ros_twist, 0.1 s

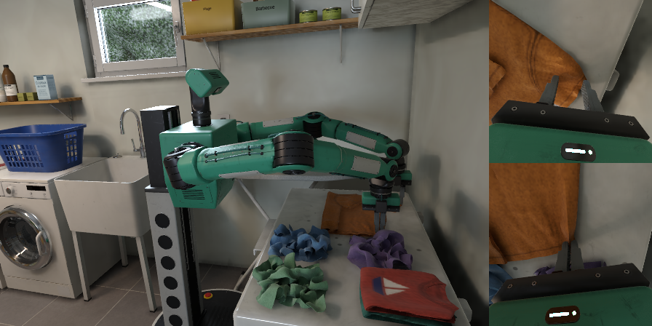R 694 -131 24, 0 0 -100, 100 -6 0, 3. L 783 132 23, 0 1 -100, 100 -6 0, 42. Base. Camera 531 -1210 551, -24 93 -26, 97 24 -6

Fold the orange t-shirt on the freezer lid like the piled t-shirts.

right_twist: {linear: {x: 0.000, y: 0.000, z: 0.000}, angular: {x: 0.00, y: 0.00, z: 0.00}}
right_gripper: {position: 0.000}
left_twist: {linear: {x: 0.002, y: 0.003, z: -0.030}, angular: {x: 0.00, y: 0.00, z: 0.00}}
left_gripper: {position: 0.042}
cmd_vel: {linear: {x: 0.000, y: 0.000}, angular: {z: 0.00}}
